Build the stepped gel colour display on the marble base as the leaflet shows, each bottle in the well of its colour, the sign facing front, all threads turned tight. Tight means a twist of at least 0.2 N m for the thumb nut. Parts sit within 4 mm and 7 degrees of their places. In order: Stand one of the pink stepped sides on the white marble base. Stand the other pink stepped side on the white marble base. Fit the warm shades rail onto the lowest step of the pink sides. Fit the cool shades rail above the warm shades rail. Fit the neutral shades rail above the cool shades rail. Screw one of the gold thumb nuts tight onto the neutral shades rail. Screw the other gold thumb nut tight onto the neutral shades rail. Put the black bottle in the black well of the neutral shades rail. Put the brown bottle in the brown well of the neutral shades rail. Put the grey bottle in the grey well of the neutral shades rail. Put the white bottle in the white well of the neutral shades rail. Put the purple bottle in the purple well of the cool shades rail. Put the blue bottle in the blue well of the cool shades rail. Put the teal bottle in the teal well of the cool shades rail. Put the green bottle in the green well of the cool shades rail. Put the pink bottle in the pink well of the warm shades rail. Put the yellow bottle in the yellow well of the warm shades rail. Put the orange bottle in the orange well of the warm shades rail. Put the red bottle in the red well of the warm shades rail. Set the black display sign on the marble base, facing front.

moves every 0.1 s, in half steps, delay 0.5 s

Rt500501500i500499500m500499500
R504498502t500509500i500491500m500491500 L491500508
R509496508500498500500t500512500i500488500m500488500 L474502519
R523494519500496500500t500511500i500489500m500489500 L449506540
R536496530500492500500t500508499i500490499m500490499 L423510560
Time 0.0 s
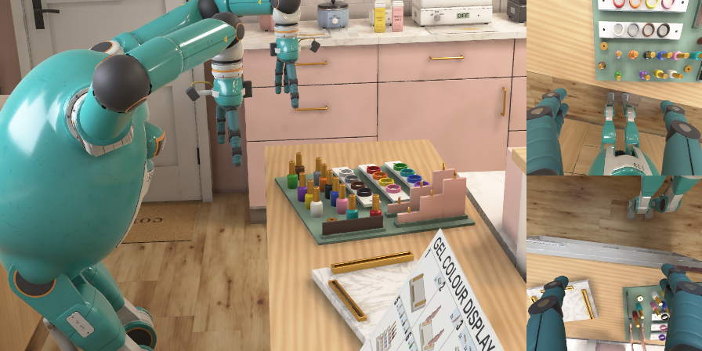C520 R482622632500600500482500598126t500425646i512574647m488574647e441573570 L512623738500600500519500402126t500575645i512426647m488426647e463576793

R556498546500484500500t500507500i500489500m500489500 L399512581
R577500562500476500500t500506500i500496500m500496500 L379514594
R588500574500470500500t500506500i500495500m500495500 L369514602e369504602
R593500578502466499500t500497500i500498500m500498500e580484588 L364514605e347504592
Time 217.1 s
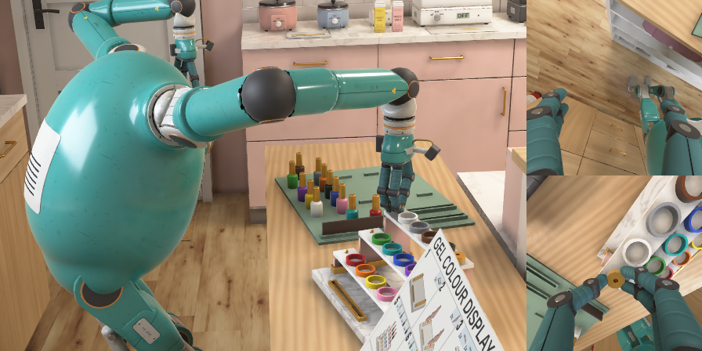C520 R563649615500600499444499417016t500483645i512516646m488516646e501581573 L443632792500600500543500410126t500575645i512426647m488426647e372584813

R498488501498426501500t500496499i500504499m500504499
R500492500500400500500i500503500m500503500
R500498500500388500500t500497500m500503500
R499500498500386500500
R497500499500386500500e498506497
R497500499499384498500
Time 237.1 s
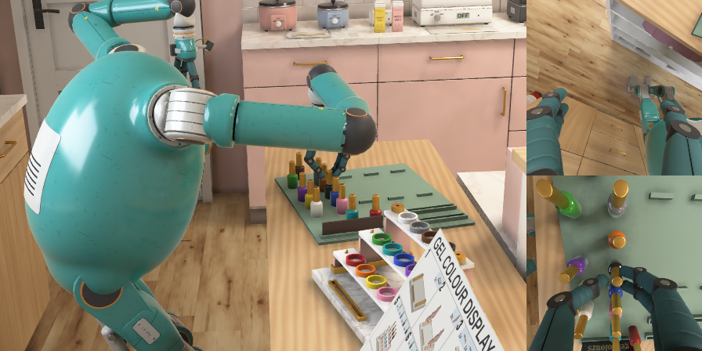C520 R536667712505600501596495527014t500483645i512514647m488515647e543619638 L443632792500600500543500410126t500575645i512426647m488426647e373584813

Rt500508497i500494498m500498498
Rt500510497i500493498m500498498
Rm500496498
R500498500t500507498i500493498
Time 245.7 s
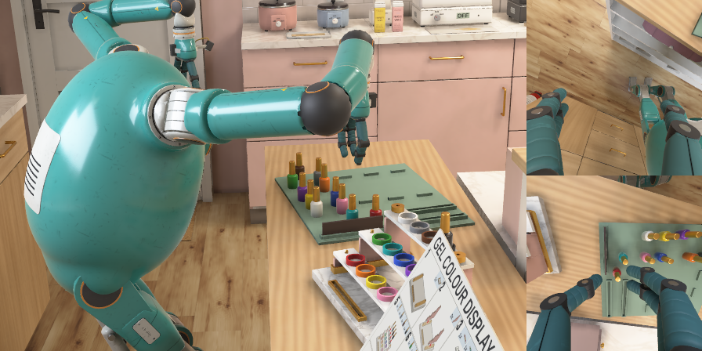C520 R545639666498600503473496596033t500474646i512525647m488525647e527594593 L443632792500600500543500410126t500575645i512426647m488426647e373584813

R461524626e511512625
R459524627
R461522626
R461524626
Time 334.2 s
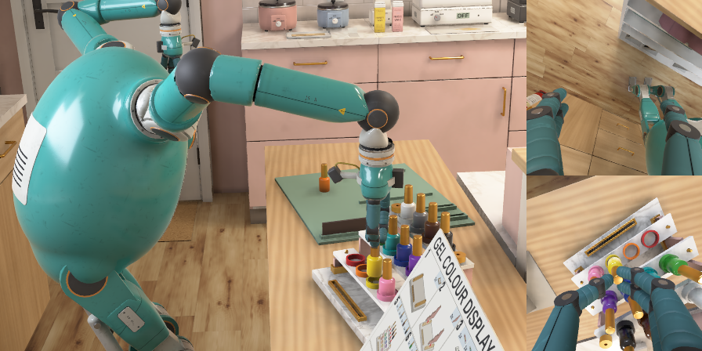C520 R546647572500600507524494597003t500491645i512511646m488511646e474574582 L433632806500600500543500410126t500575645i512426647m488426647e362584826

hold
hold
hold
R501500497499500498500
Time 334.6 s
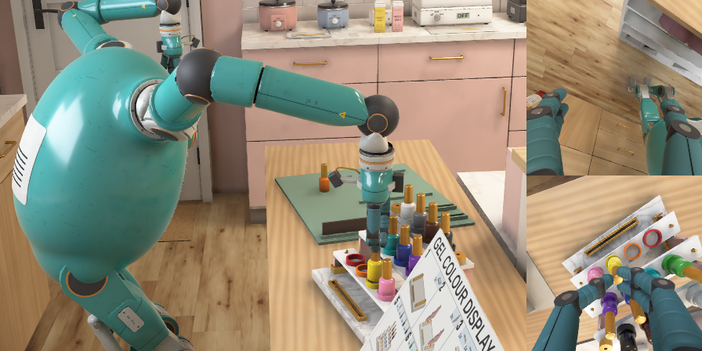C520 R546649572501600506524494597003t500491645i512511646m488511646e474574582 L433632806500600500543500410126t500575645i512426647m488426647e362584826

R501504497
R499508498
R500510500
R500510500
R500512500
R500508500
hold
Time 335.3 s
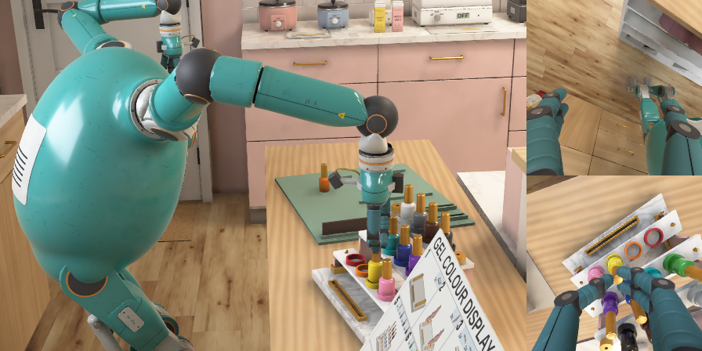C520 R546649571501600506524494597003t500491645i512511646m488511646e474574582 L433632806500600500543500410126t500575645i512426647m488426647e362584826

hold
R500502500t500504498i500496498m500495498
R500504500t500501500i500499500m500499500
R500502500t500499500i500501500m500501500
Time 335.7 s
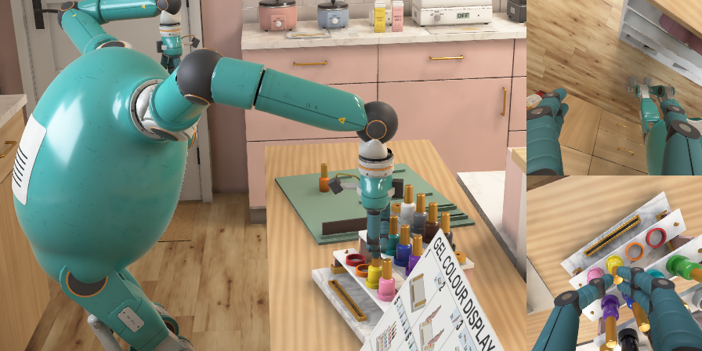C520 R546652571501600506524494597003t500491645i512511646m488511646e474575582 L433632806500600500543500410126t500575645i512426647m488426647e362584826

Rt500498500i500503500m500503500
R500500500t500496500i500504500m500504500
R500496500t500493500i500506500m500506500
R500488500t500486500i500514500m500514500
R499476503i500511501m500511501
R494456513i500507501m500507501
R483442530
R462450563t500499501
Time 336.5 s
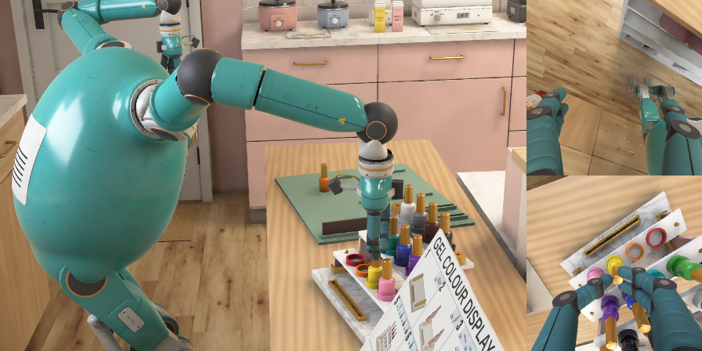C520 R546652571501600506524494597008t500488645i512513646m488514646e474575582 L433632806500600500543500410126t500575645i512426647m488426647e362584826

R444472596500498500500
R434492614
R434506618503496501500
R442514620503496501500
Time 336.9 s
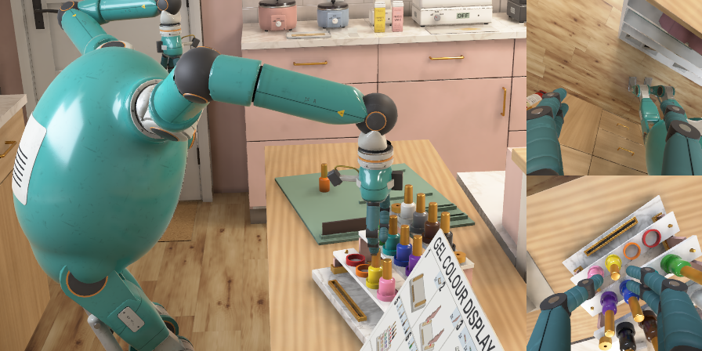C520 R545647572501600506524494597033t500475645i512525646m488525647e473573582 L433632806500600500543500410126t500575645i512426647m488426647e362584826

R451518624503496501500
R463518629501496502500e516502500
R474518632501494502500
R490516632503494501500
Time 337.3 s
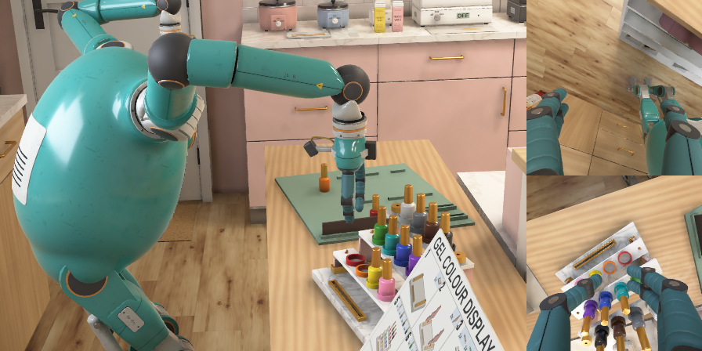C520 R535640590502600505523495597034t500474646i512525647m488525647e461567584 L432632806500600500543500410126t500575645i512426647m488426647e362584826

R502516632503494501500
R512516634503494501500
R515516632501494502500
R517514631
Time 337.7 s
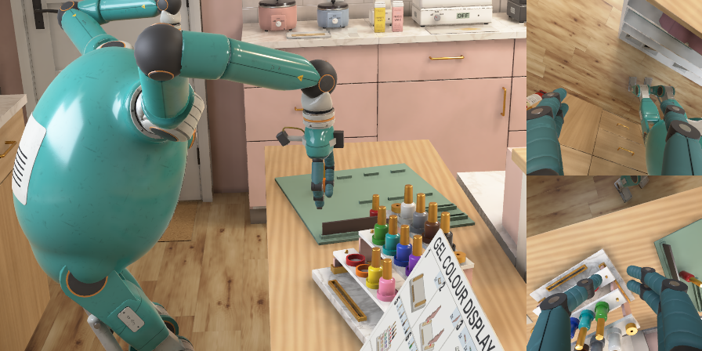C520 R524643617502600504520495598034t500474646i512525647m488525647e458564585 L432632806500600500543500410126t500575645i512426647m488426647e362584826

R518514632502496499500e651620564
R519514634502494499500e634606590
R519514634502494499500
R516516633500494500500
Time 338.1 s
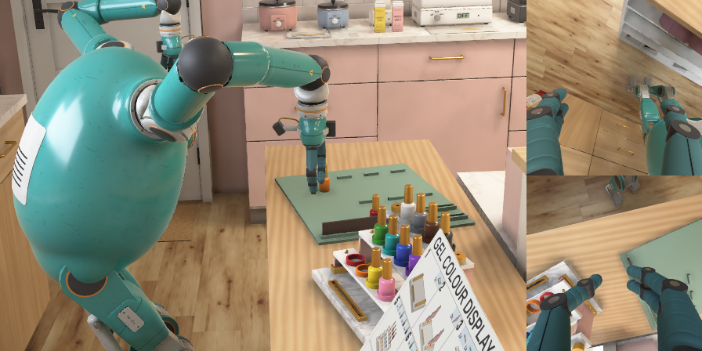C520 R524646646501600505515495599034t500474646i512525647m488525647e479572585 L432632806500600500543500410126t500575645i512426647m488426647e362584826

R516516633
R516514633502496499500
R516514629502496499500
R515518616502496499500
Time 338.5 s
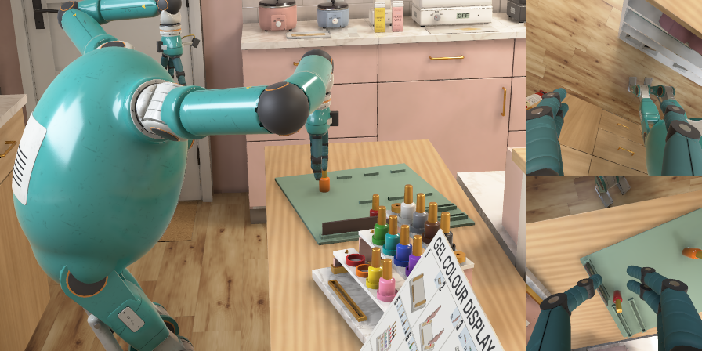C520 R528649674500600505512495599034t500474646i512525647m488525647e511596599 L433632806500600500543500410126t500575645i512426647m488426647e362584826

R513520596
R507522561502498499500
R503524526
R501518506
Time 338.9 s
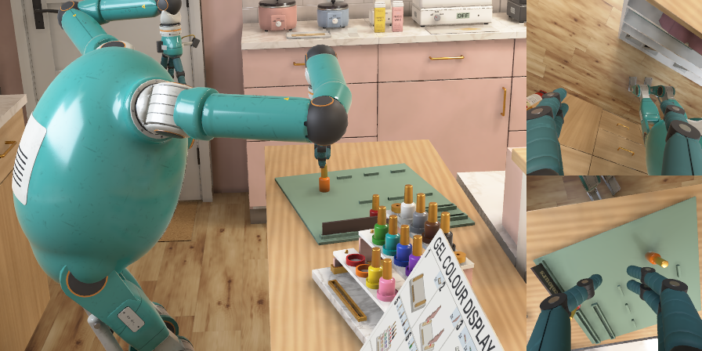C520 R532653703500600504508496600034t500474646i512525647m488525647e528609627 L433632806500600500543500410126t500575645i512426647m488426647e362584826

hold
R500500500
hold
hold
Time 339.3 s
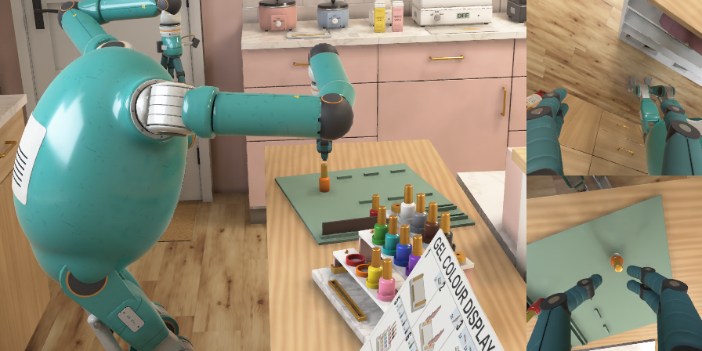C520 R534657723500600504506496600034t500474646i512525647m488525647e532613648 L433632806500600500543500410126t500575645i512426647m488426647e362584826

R499506498t500505500i500496500m500495500e500496496
R497514499t500506500i500495500m500494500
R496526500t500506500i500495500m500494500
R496534500t500506500i500495500m500494500
R498528501t500506500i500495500m500494500
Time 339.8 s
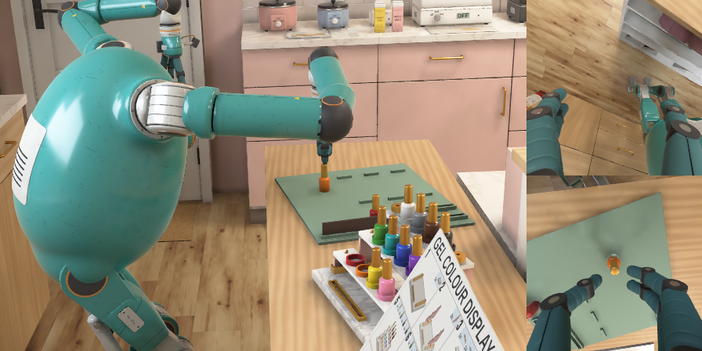C520 R535659724500600505506495600034t500474646i512525647m488525647e532615648 L433632806500600500543500410126t500575645i512426647m488426647e362584826

R500520500t500506500i500495500m500494500
Rt500506500i500495500m500494500
Rt500506500i500495500m500494500
R500500500t500506500i500495500m500494500
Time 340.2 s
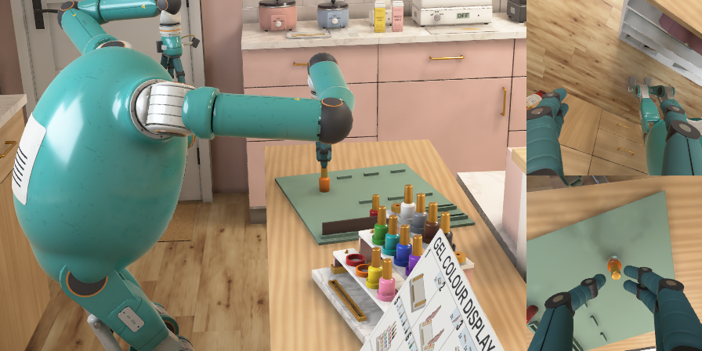C520 R534663724500600505506495600023t500480646i512521647m488520647e532615647 L433632806500600500543500410126t500575645i512426647m488426647e362584826

Rt500501500i500495500m500499500
Rt500500499i500494500m500499499
Rt500505498i500498499m500495498
Rt500510496i500497498m500492497
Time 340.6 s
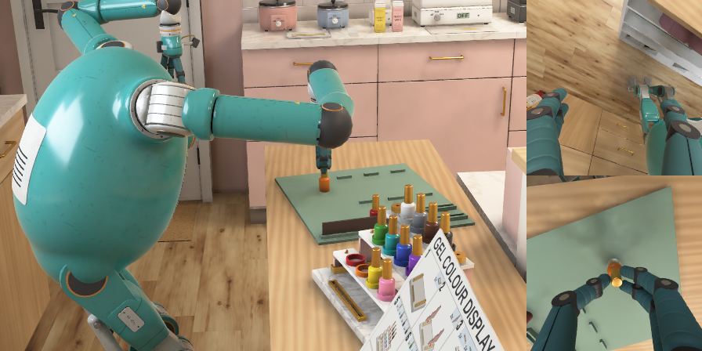C520 R534667724500600505506495600010t500487646i512515647m488513647e532618647 L433632806500600500543500410126t500575645i512426647m488426647e362584826

Rt500511496i500497498m500492497
Ri500496498
Ri500495498m500492497
R500498500m500491497
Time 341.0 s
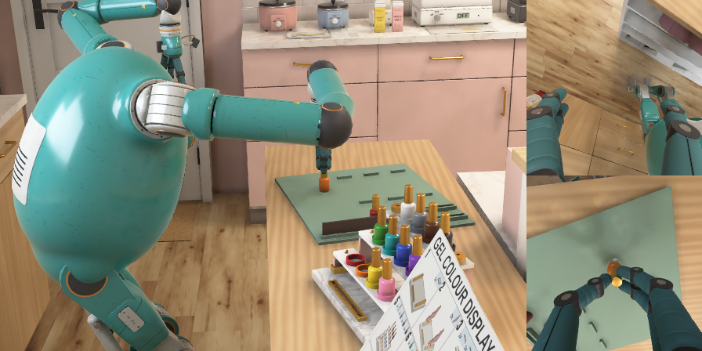C520 R534667724500600505506495600007t500487646i512511647m488512647e532618647 L433632806500600500543500410126t500575645i512426647m488426647e362584826

R500488500
R500474496
R496458472i500494498
R492452445
R485460409500502500500t500509496
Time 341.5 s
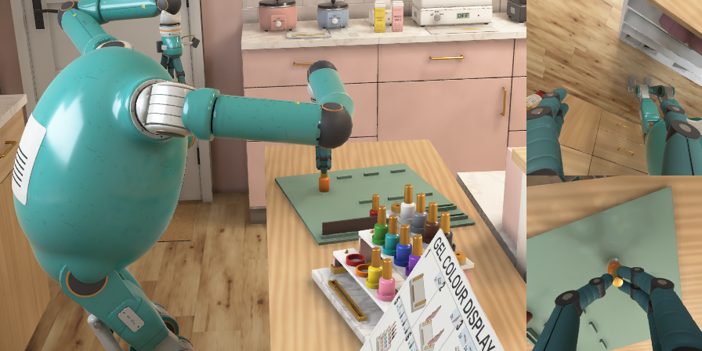C520 R534667724500600505506495600005t500490646i512512647m488512647e532618647 L433632806500600500543500410126t500575645i512426647m488426647e362584826

R480472380
R477480366498504501500t500510496i500494497m500490496
R476482364498504501500t500511495i500493497e441450363
R477482366499506503500
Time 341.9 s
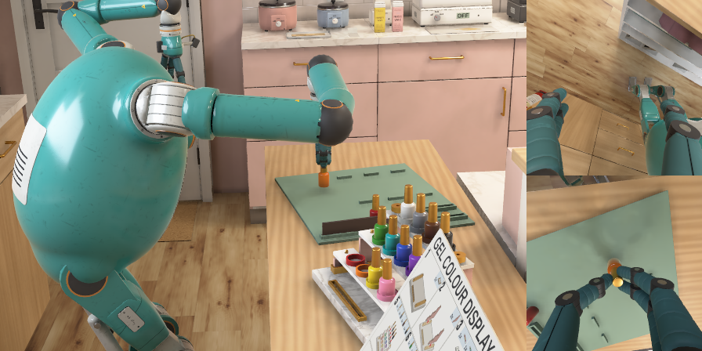C520 R533661722500600505506495600005t500490646i512512647m488512647e532615645 L433632806500600500543500410126t500575645i512426647m488426647e362584826

R478482368501506502500
R479484374500506500500
R480484380498506501500
R480484385
